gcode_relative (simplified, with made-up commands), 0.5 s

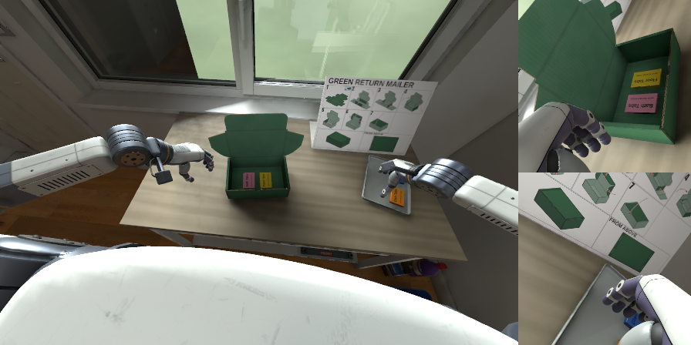R 497 -367 840, 0 0 -100, 98 -18 0, 87, tips 15 -4 124, 21 98 125, 4 98 125, -12 98 121, -27 95 107. L 392 255 895, 0 0 -100, -79 62 0, 52, tips 15 -13 124, 21 -80 125, 4 -80 126, -12 -81 121, -27 -83 109. Base. Head 10 57. Camera 119 12 1375, 54 9 -84, 17 -99 0

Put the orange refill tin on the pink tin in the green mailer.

T1 G91 G1 X4.0 Y-91.9 Z-26.2 A0.3 B0.2 C-4.6 S87.4
T2 G91 G1 X0.0 Y0.0 Z0.0 A0.0 B0.0 C0.0 S52.3
